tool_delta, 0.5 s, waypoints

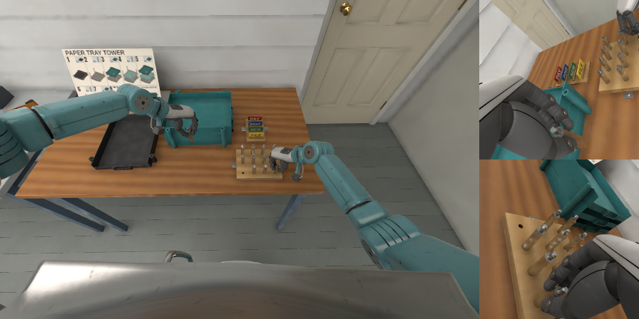R 149 658 402, 0 100 0, -68 0 73, 8, tips 15 34 125, 24 55 126, 6 59 125. L -182 517 465, 0 100 0, -72 0 -69, 8, tips 16 -34 124, 24 -57 125, 7 -58 125. Base. Camera 718, 0 83 56, 100 0 0

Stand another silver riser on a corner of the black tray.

R500502436500500500492t500505499i500500499m500497500 L500500500500500500492t500496499i500501500m500503499 B500500500
